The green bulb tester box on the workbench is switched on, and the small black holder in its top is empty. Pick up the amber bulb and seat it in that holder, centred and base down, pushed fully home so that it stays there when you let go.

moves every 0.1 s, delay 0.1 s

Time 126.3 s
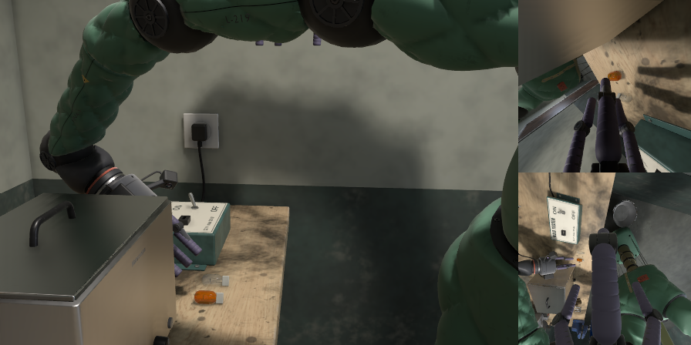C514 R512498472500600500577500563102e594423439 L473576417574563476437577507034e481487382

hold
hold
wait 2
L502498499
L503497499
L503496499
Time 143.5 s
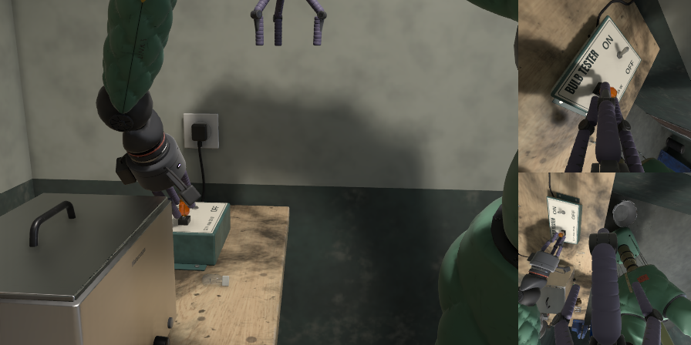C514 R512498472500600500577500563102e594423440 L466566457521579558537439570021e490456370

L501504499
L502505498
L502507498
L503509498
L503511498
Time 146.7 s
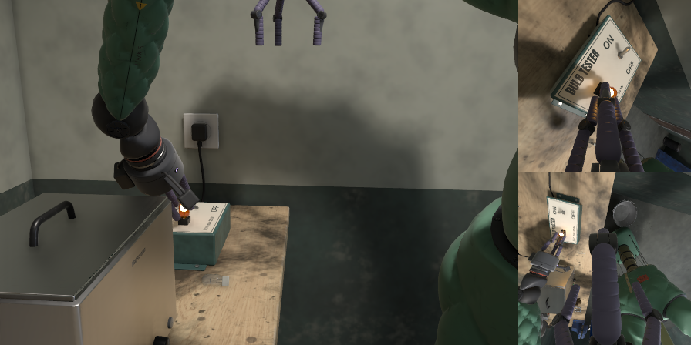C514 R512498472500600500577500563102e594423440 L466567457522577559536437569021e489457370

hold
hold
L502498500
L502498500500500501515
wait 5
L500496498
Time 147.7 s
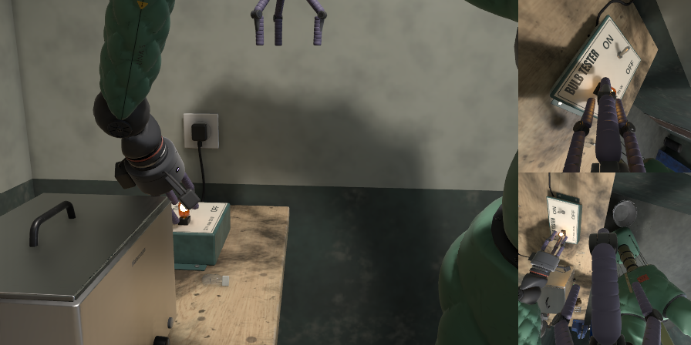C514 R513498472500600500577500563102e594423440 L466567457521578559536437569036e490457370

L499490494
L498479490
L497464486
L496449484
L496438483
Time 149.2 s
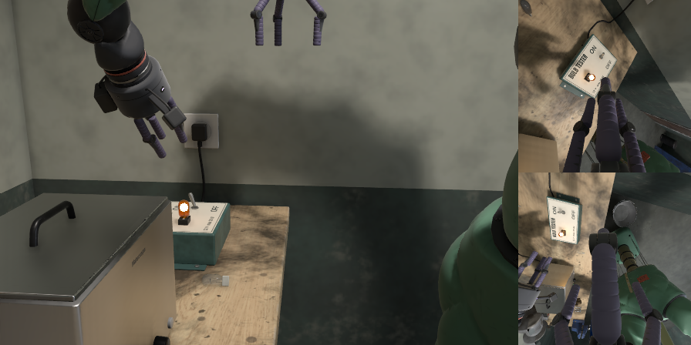C514 R512498472500600500577500563102e594423440 L463535448521578559536437569036e498437358

hold
hold
hold
hold
hold
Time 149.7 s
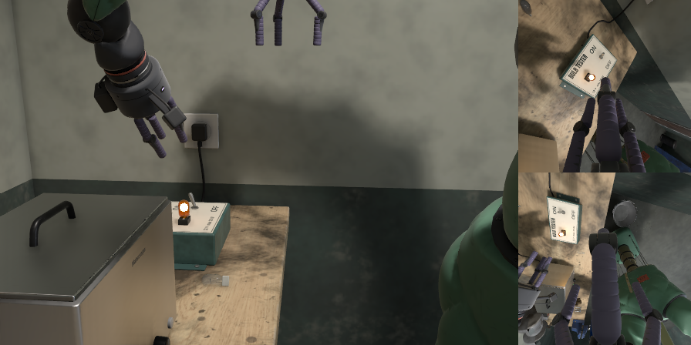C514 R512498472500600500577500563102e594423440 L463535448521578559536437569036e498437358

done
